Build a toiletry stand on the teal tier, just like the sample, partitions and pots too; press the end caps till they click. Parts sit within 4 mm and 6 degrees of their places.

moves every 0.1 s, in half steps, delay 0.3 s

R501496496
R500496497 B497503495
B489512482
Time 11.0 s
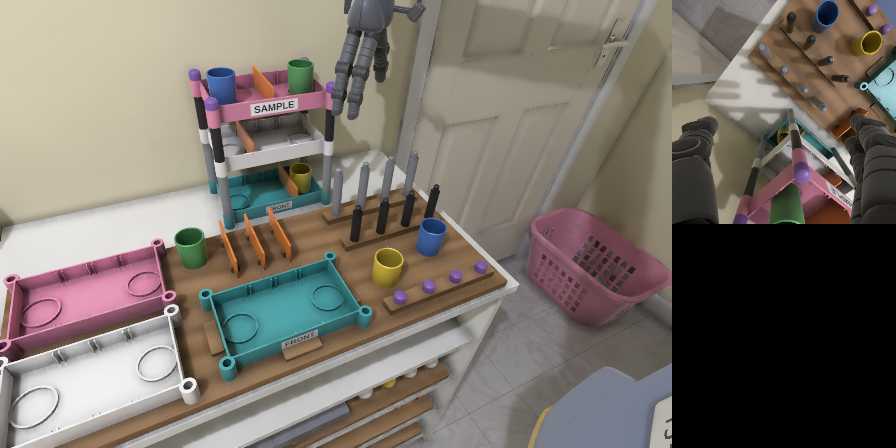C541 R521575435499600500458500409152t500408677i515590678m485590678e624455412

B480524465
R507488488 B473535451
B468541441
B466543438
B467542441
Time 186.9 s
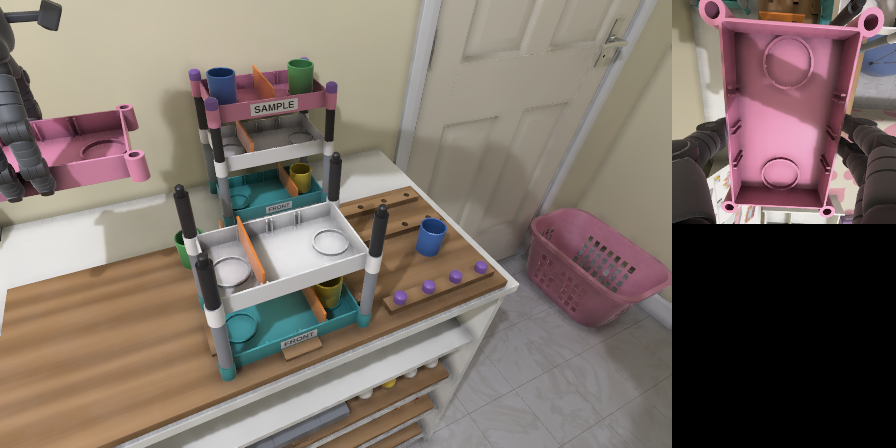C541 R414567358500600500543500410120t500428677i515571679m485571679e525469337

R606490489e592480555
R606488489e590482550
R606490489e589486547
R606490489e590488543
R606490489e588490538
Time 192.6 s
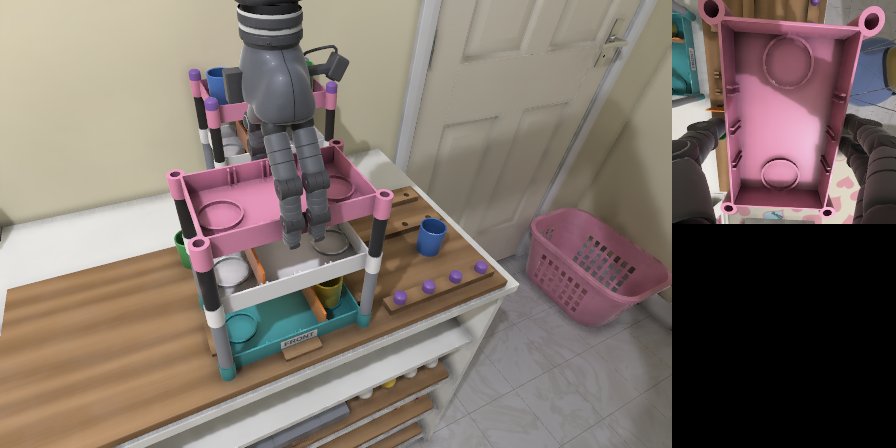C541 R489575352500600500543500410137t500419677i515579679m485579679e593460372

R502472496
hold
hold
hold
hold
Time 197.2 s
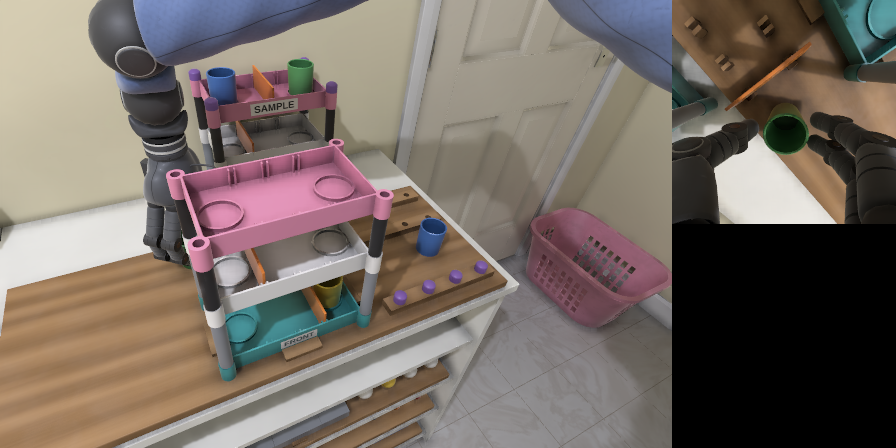C541 R445626383500600500475500403060t500458677i515541678m485541678e548501376

Rt500505500i500495500m500495500
hold
Rt500505500i500495500m500495500
Rt500505500i500495500m500495500
Rt500505500i500495500m500495500
Rt500506500i500495500m500495500
Rt500505500i500495500m500495500
Rt500501500i500499500m500499500
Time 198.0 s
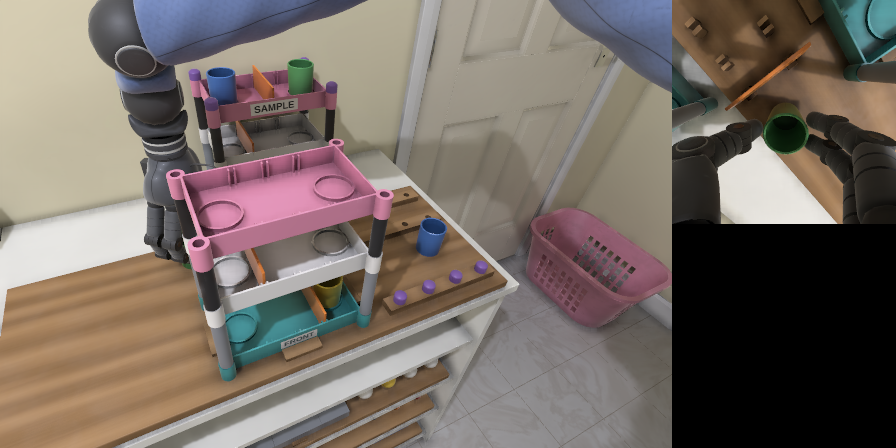C541 R445626383500600500475500403051t500463677i515536678m485536678e548501376

Rt500506498i500496499m500496499
Rt500511497i500492498m500492498
Rt500515495i500489497m500489497
Ri500489497
R502486496t500514496i500488497m500489497
R502464496m500488497
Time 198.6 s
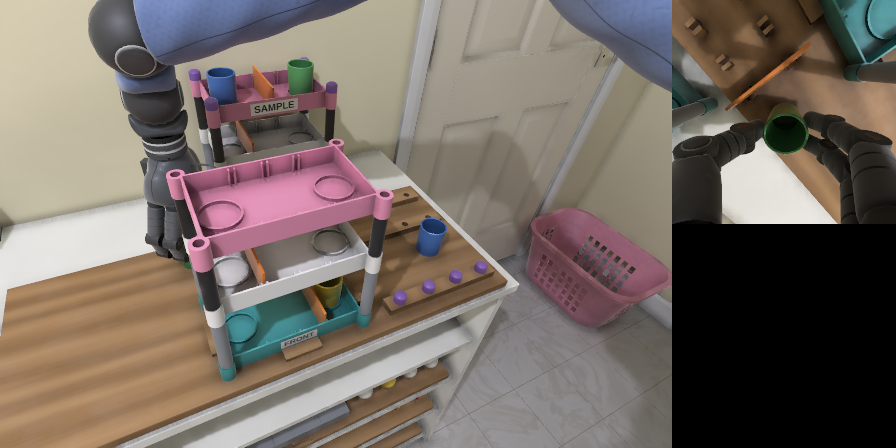C541 R445626383500600500475500403041t500468677i515532678m485531678e548501376

R501440498e498470488
R499426497e500462485
R499412497501502498500e502460484
R502400496501506498500e503454482
R499392497500508500500e505448478
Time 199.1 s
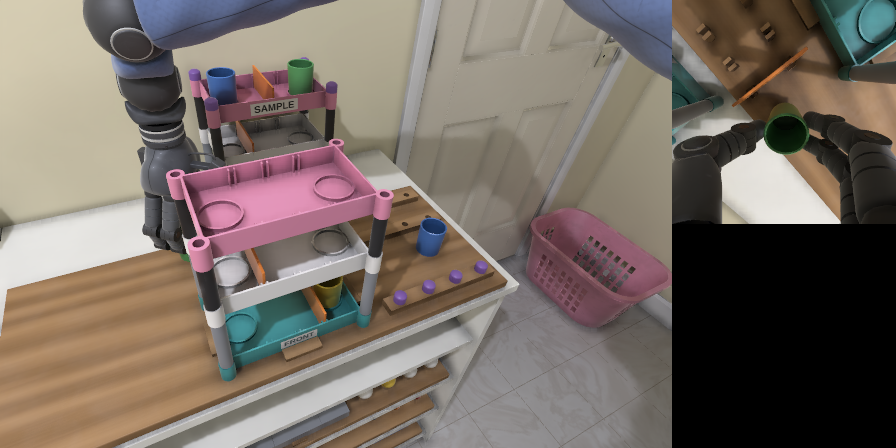C541 R445619383500600500475500403040t500469676i515532678m485531678e549497375

R499390497500510500500
R502394496501510498500
R504398495501510498500e499436461
R512406492501510498500e507432462
R520410489500510500500e516448476
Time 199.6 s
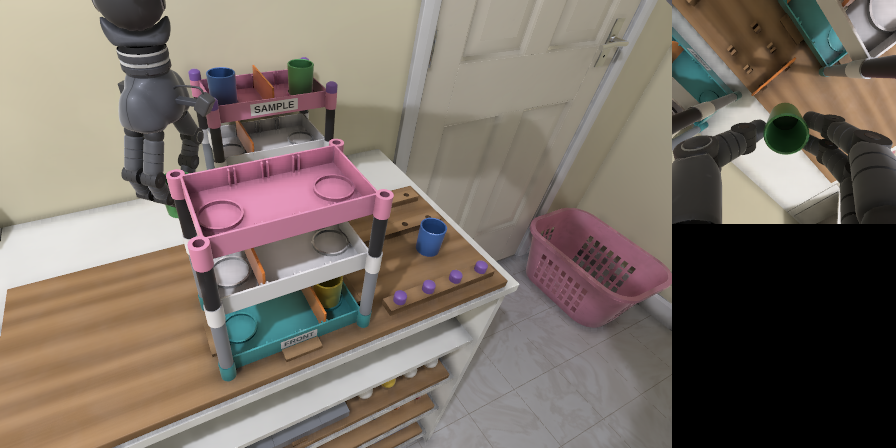C541 R445595383500600500470500405040t500469676i515532678m485531678e552482370

R529422488500508500500e523454481
R538430487501508498500e530446475
R544436483501508498500e537452483
R550444477500508500500e545466497
R559454477498508499500e554474505
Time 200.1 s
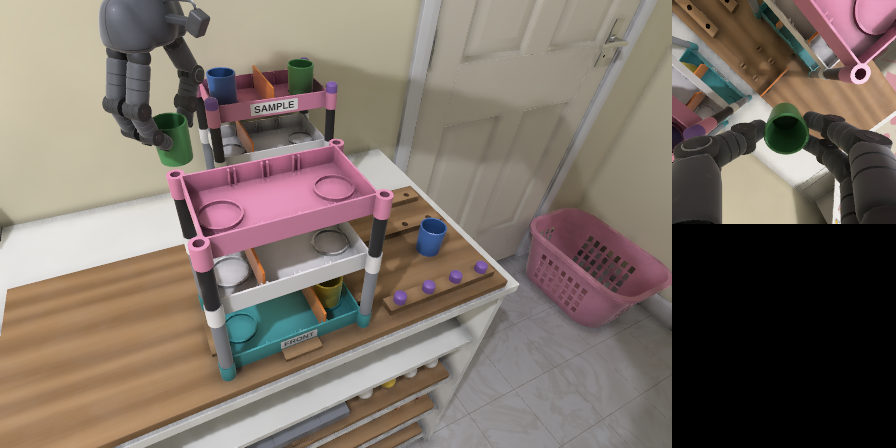C541 R449567381500600500461500408040t500469676i515532678m485531678e558465362

R566462475498508499500e559466498
R574472472501510498500e567462495
R585478468501510498500e576474505
R594482465498510499500e586488518
R599488465498510499500e592496523
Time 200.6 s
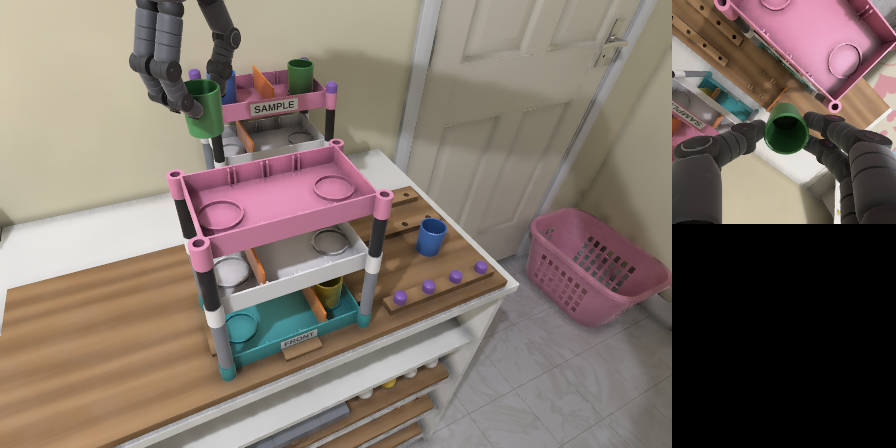C541 R464554376500600500454500411040t500469676i515532678m485531678e574453360

R599492465499508497500e589500521
R592494464499508497500e581504518
R578498469e569506515
R563502474499504497500e557508513
R547510480e540510512
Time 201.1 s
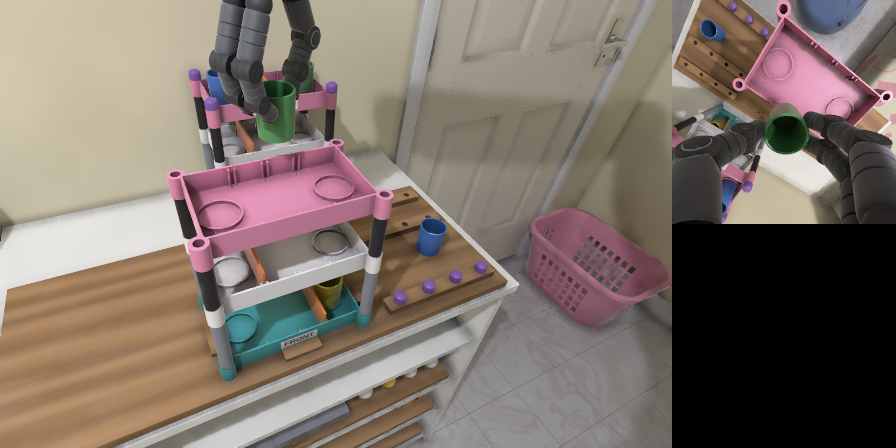C541 R490550367499600501446500416040t500469676i515532678m485531678e599448364

R529518486
R515524491
R504530495
R502526496
hold
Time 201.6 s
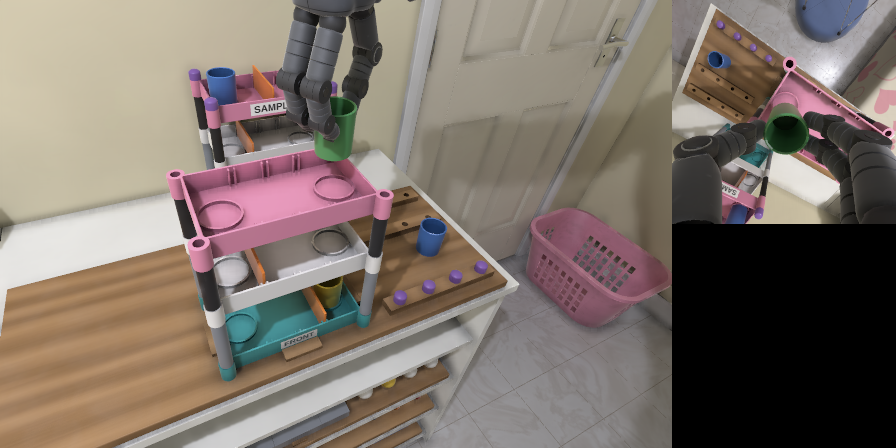C541 R506553361500600501443501418040t500469676i515532678m485531678e614449367

R500498496
hold
hold
R499502497498500504500
R499510497496500505500
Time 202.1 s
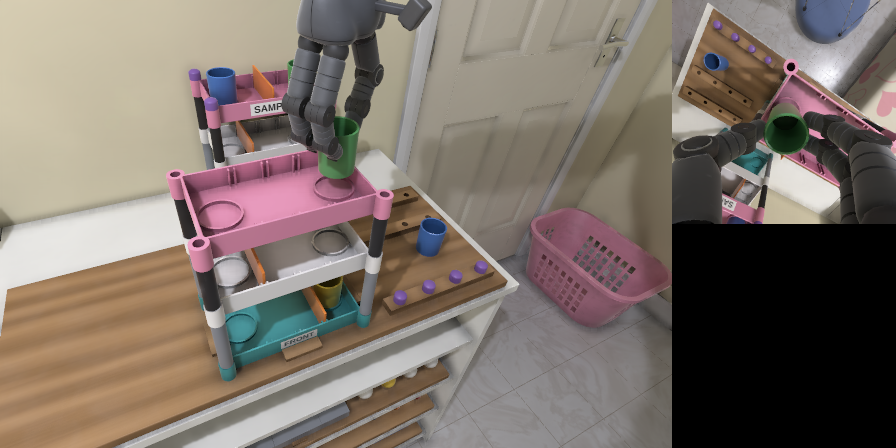C541 R506558361501600500443501418040t500469676i515532678m485531678e613452369

R501516498
R501518498
R500518496
R500516496
R500512496e498506504
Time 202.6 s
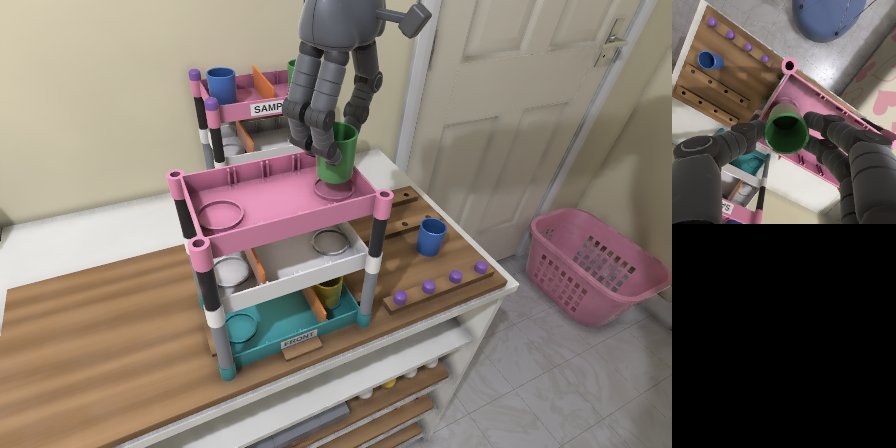C541 R506560361499600498443498418040t500469676i515532678m485531678e615454371

R501508498
R501506498
R502506496
hold
hold
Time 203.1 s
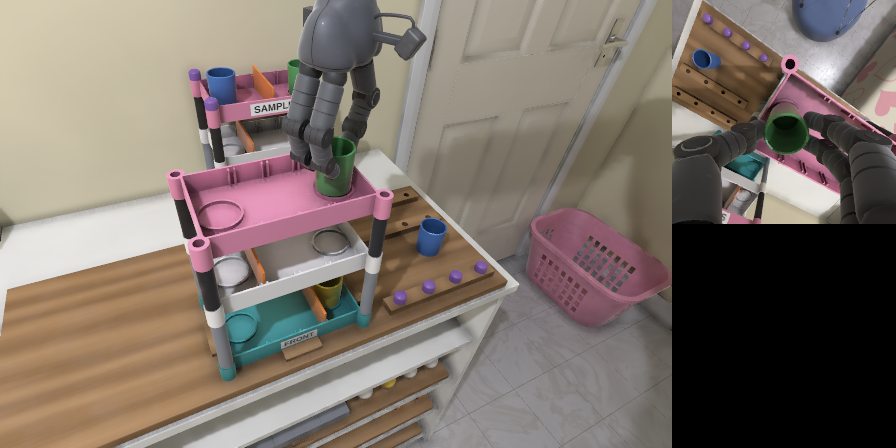C541 R506565361499600498443498418040t500469676i515532678m485531678e614456372

R499498497
hold
Rt500510498i500491498m500491498
Rt500503499i500497499m500497499
R502496496t500499500i500501500m500501500
Rt500498500i500502500m500502500
Rt500497500i500503500m500503500
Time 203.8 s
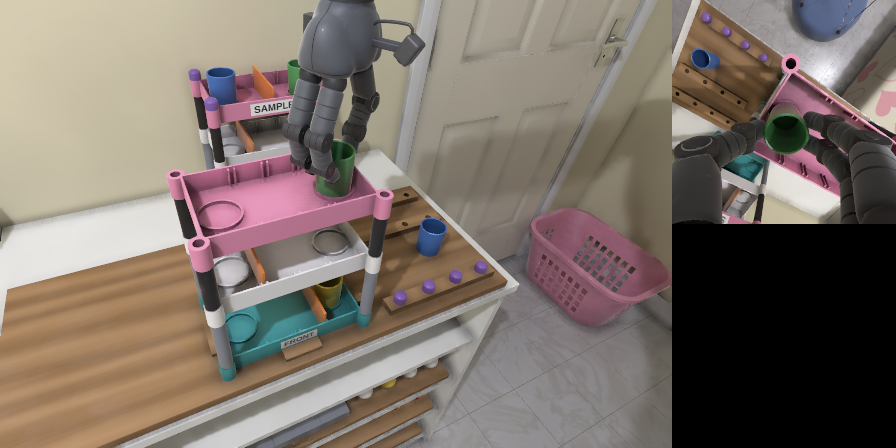C541 R506566361499600498443498418041t500468676i515532678m485531678e614457373

Rt500496500i500504500m500504500
Rt500492500i500508500m500508500
Ri500506500m500506500
hold
Ri500501500
hold
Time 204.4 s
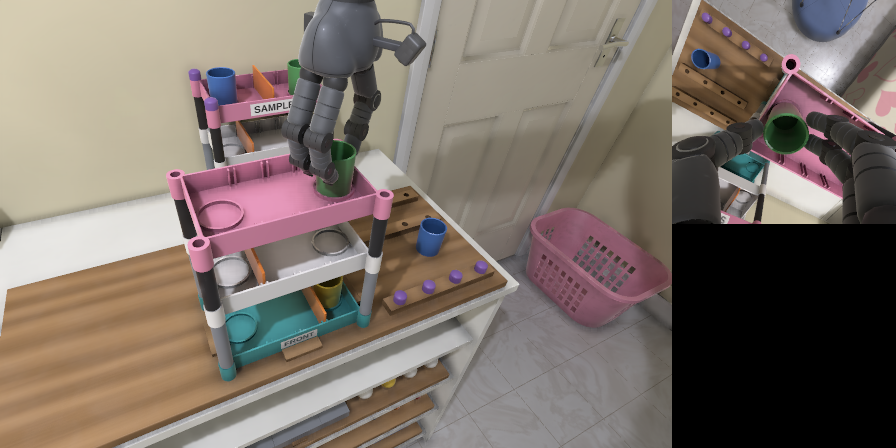C541 R506566361499600498443498418052t500463677i515537678m485536678e614457373

hold
R499494497
R499482497
R500468496
R500462496
R500464496
R499476497
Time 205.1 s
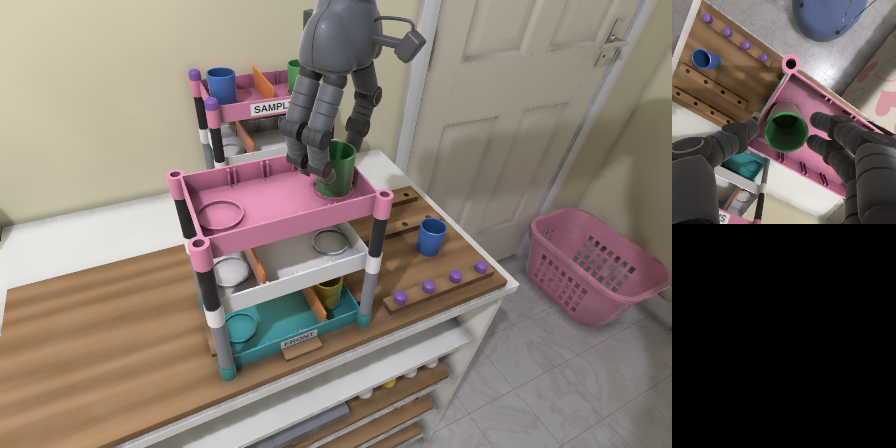C541 R506566361499600498443498418060t500458677i515540678m485540678e614456372

hold
hold
R502498496
hold
hold
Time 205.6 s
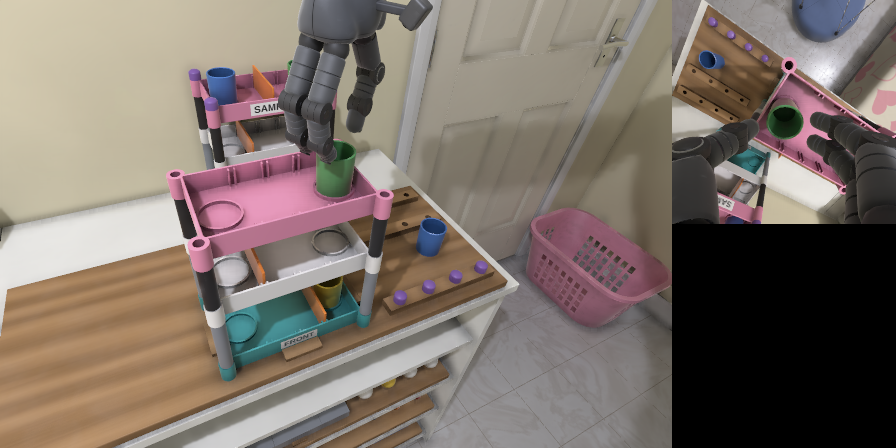C541 R506558361498600498443498418060t500458677i515540678m485540678e615454370

hold
R502498496
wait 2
R500496496
hold
R496486498t500508500i500491500m500491500e498492495
R493470501t500512500i500488500m500488500
R481464505t500512500i500488500m500488500
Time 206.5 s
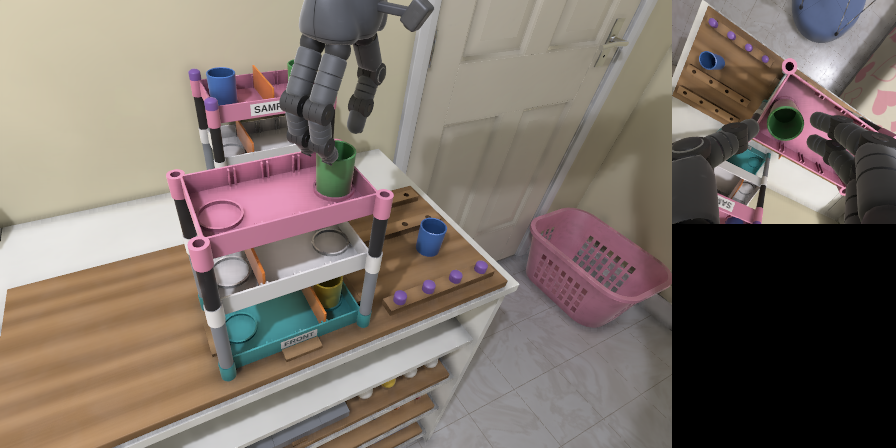C541 R506558361499600498443498418060t500458677i515540678m485540678e616454370

R466474514t500512500i500488500m500488500
R447490524501504498500t500512500i500488500m500488500
R434508529501508498500t500505500i500496500m500496500e434504497
R425522534502514501500t500507498i500494498m500494498e426512500
R419532540502518501500t500503500i500496500m500496500e420524506
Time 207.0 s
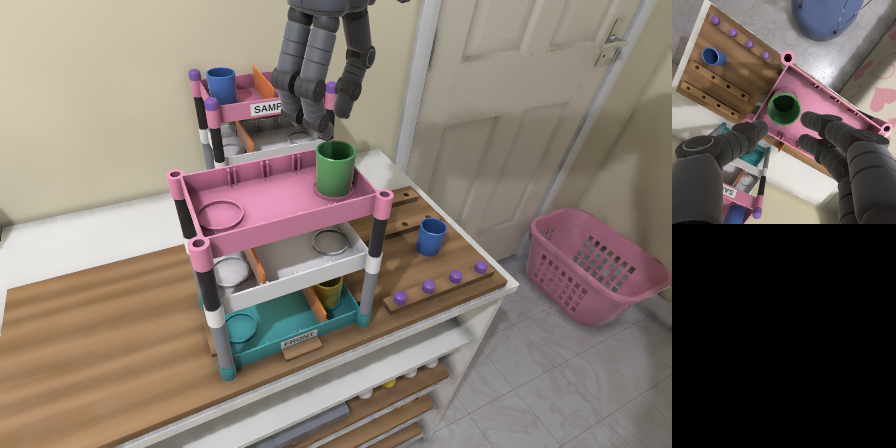C541 R502552363499600498443498418033t500471677i515528678m485527678e612451368

R419542540502518501500t500507498i500494499m500494499e416532509
R424548538502518501500t500515494i500488496m500488496e420538510
R431552532504520502500t500501500i500499500m500499500e426542511
R438556529504520502500t500507498i500494498m500494498e435544512
R449560524504518502500t500492504i500505503m500505503e443546513
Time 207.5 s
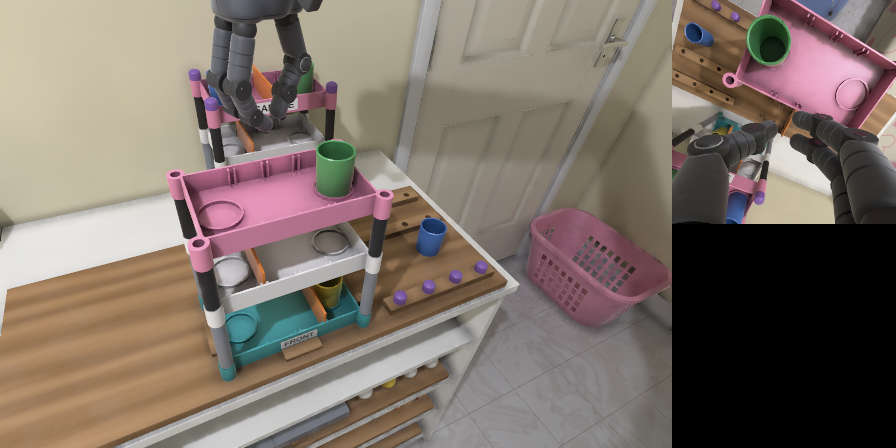C541 R481559374500600498433498426014t500482676i515518678m485518678e590454367

R458564519502518501500t500503500i500497500m500497500e451550514
R466570514502516501500t500494503i500504502m500504502e458552517
R474574511502516501500e466554521
R482576506502516501500i500503501e474554522
R492580503502516501500e481556525
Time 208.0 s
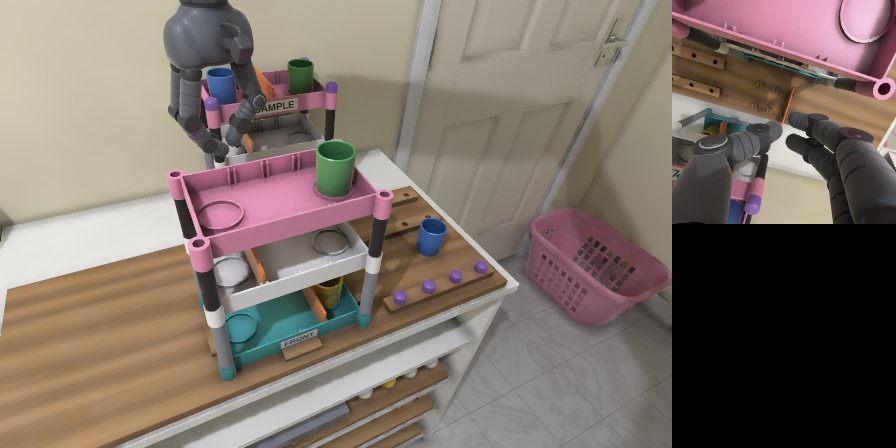C541 R466574382500600499422500438004t500487675i515513677m485513677e572465370

R496586498502516501500e485558526
R499592497502516501500e485562526
R501588498502512501500e486558523
R502576496e489556521
R500560496501502503500e496564526
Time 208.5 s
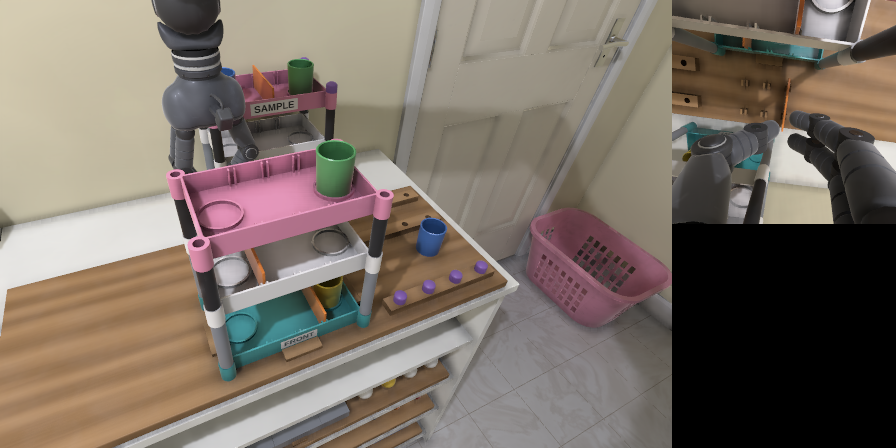C541 R461599385501600500412500452010t500483677i515516678m485516678e565479375

R500546496e499560523
R503530497e497538514
Re496518505
hold
R499496497
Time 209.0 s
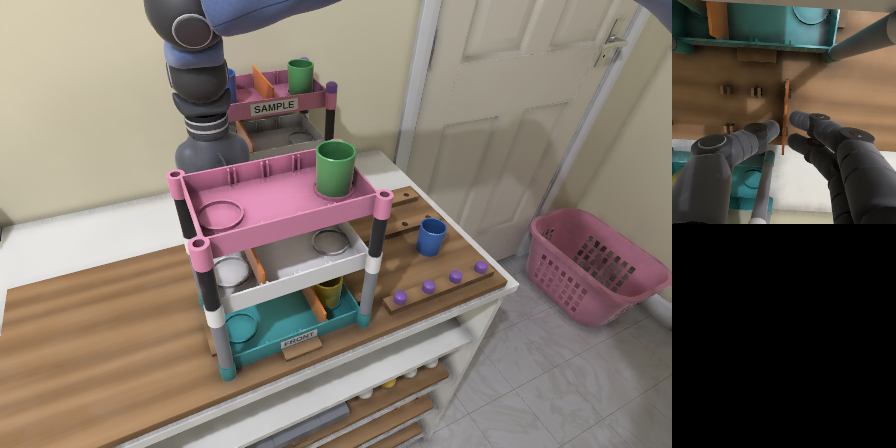C541 R461618385500600500409500458010t500483677i515516678m485516678e563494381

hold
hold
hold
hold
R501496498
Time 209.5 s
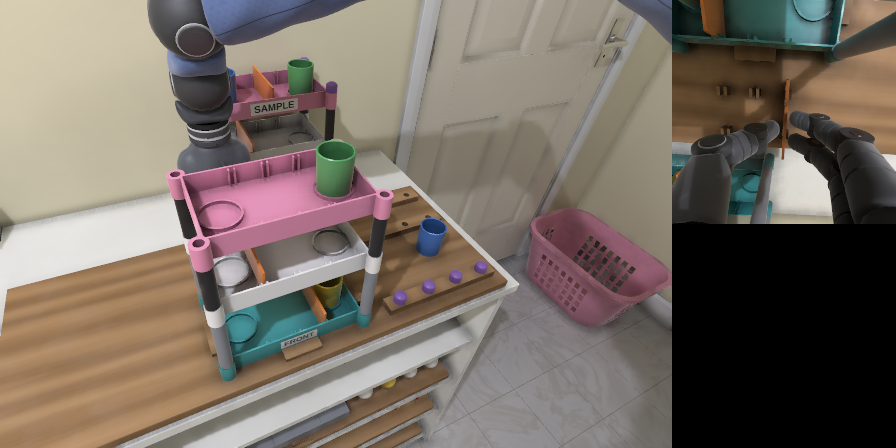C541 R461621385500600500409500457010t500483677i515516678m485516678e563495382

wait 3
R501514498
R501530498
R501532498
R501524498
R501512498
hold
